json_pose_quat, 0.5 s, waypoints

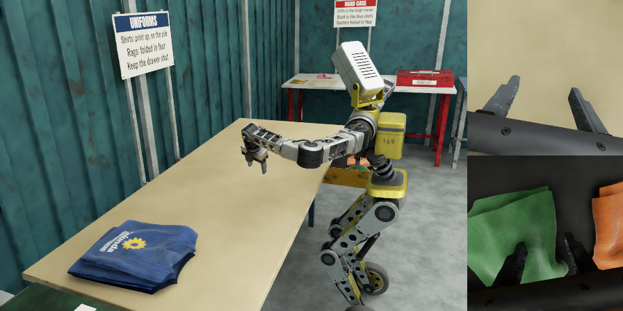R 102 -434 684, -1 4 -100, 15 -99 -4, 54. L 453 297 950, 5 -41 -91, -93 30 -19, 70. Base. Camera -102 1711 1620, 40 -84 -37, -91 -41 -5
{"right": {"position": [0.102, -0.434, 0.684], "rotation": [0.020, -0.997, -0.075, 0.002], "gripper": 0.054}, "left": {"position": [0.453, 0.297, 0.950], "rotation": [0.098, 0.560, -0.801, 0.185], "gripper": 0.070}, "base": [0.000, 0.000, 0.000]}

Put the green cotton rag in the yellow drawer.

{"right": {"position": [0.102, -0.434, 0.676]}}
